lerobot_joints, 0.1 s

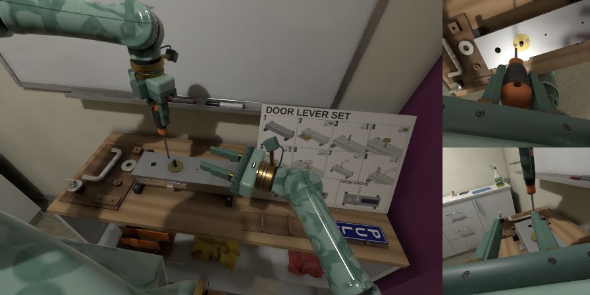R joints 15 43 -10 123 133 -57 -49, 436 -129 223, 25 97 -1, 97 -25 3, 44. L joints 132 8 -114 81 151 -94 60, 518 19 269, 0 1 -100, -51 -86 -1, 32. Torso joints 254. Base. Camera 105 -202 584, 72 10 -69, 15 -99 1
{"right_j1.pos": 15.0, "right_j2.pos": 43.2, "right_j3.pos": -9.8, "right_j4.pos": 122.6, "right_j5.pos": 132.8, "right_j6.pos": -57.2, "right_j7.pos": -48.9, "right_grip.pos": 40, "left_j1.pos": 132.0, "left_j2.pos": 8.3, "left_j3.pos": -114.2, "left_j4.pos": 81.5, "left_j5.pos": 151.4, "left_j6.pos": -93.8, "left_j7.pos": 60.3, "left_grip.pos": 30, "t1.pos": 254.0, "forward.pos": 0.0, "left.pos": 0.0, "turn_left.pos": 0.0}

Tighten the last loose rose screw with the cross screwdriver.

{"right_j1.pos": 14.9, "right_j2.pos": 43.1, "right_j3.pos": -9.8, "right_j4.pos": 122.5, "right_j5.pos": 132.8, "right_j6.pos": -57.2, "right_j7.pos": -49.0, "right_grip.pos": 40, "left_j1.pos": 131.6, "left_j2.pos": 8.7, "left_j3.pos": -114.9, "left_j4.pos": 82.3, "left_j5.pos": 150.8, "left_j6.pos": -92.5, "left_j7.pos": 87.7, "left_grip.pos": 0, "t1.pos": 254.7, "forward.pos": 0.0, "left.pos": 0.0, "turn_left.pos": 0.0}
